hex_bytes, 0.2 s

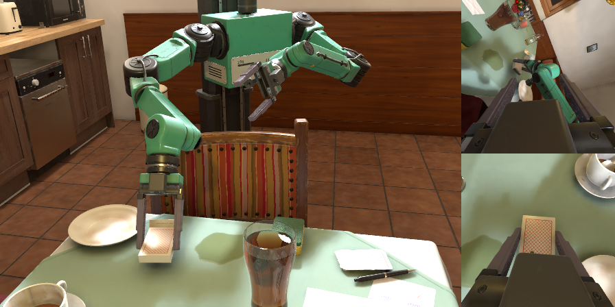R -158 511 734, -5 81 -59, -100 1 9, 61. L 29 309 1024, -48 18 -86, -36 -93 1, 80. Camera 557, -1 40 92, 100 3 0

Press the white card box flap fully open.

7CE87A92780080080049680080080080080080000C
